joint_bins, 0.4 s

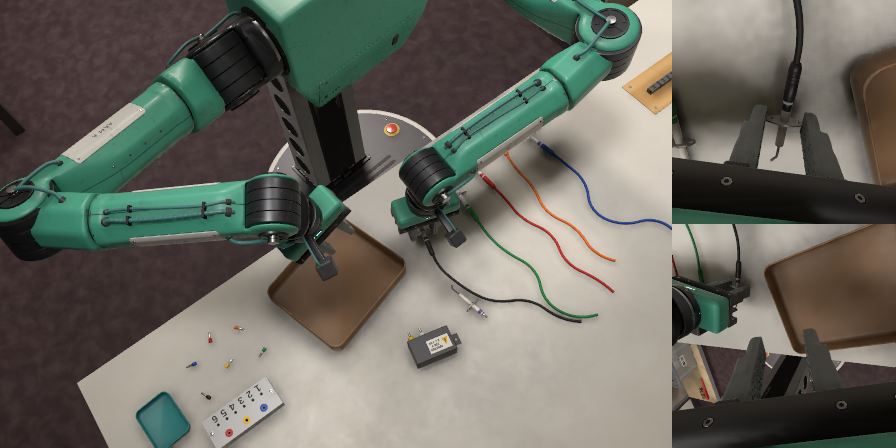R joints 138 75 -121 127 120 -79 49, 420 -296 1019, 2 35 -94, 0 -94 -35, 34. L joints 88 2 -95 99 90 -84 76, 437 -131 838, -6 -2 -100, -36 -93 4, 31. Torso joints 535. Camera 859 -491 1983, -42 19 -89, 63 77 -13

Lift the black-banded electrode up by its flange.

105 122 123 126 138 180 117 78 119 155 145 149 120 156 136 49 129
